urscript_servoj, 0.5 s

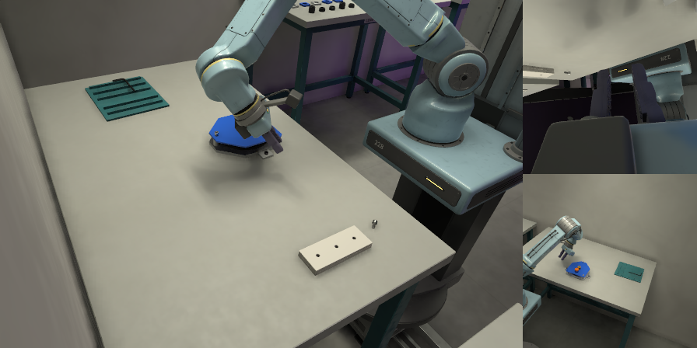R joints 32 51 34 92 -36 92 5, 516 -50 75, -51 30 -80, -49 -87 -2, 23. Torso joints 529. Base. Camera 924 502 543, -44 -65 -62, -85 52 6
servoj([0.5629, 0.8904, 0.5965, 1.6034, -0.6349, 1.5973, 0.0951])
rq_move(172)
set_torso([0.529])
set_base([0.000, 0.000, 0.0000])

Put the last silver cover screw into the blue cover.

servoj([0.3830, 0.7010, 0.6920, 1.9727, -0.7326, 1.1044, 0.2497])
set_base([0.000, 0.000, 0.0001])
